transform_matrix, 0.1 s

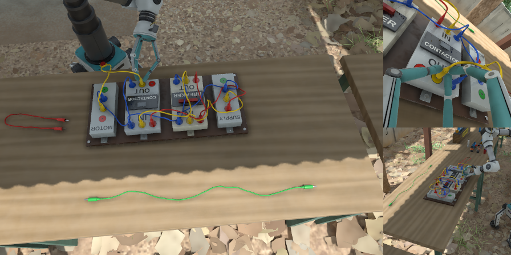R 688 -177 82, 44 -74 -50, -79 -59 17, 10, tips 0 -17 199, 9 5 199, -4 5 197. Base. Camera 1236 -495 876, -30 32 -90, 76 65 -2
matrix: 0.420 -0.793 0.442 0.688 -0.322 -0.585 -0.744 -0.177 0.849 0.170 -0.501 0.082; gripper: 0.010; thumb: 0.000 -0.017 0.199; index: 0.009 0.005 0.199; middle: -0.004 0.005 0.197
base: 0.000 0.000 0.000

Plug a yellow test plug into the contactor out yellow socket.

matrix: 0.531 -0.811 0.246 0.690 -0.662 -0.578 -0.477 -0.178 0.529 0.090 -0.844 0.091; gripper: 0.015; thumb: 0.000 -0.020 0.199; index: 0.012 0.006 0.199; middle: -0.007 0.006 0.198
